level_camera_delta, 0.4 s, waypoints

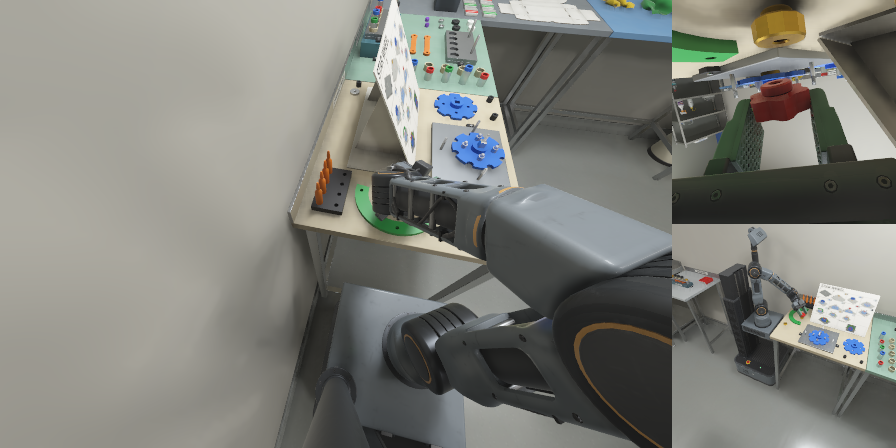R 212 429 373, 59 52 62, -72 0 69, 41. Base. Head 12 60. Camera 497, 0 87 50, 100 0 0

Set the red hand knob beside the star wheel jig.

R630513467508552488490 B500500500
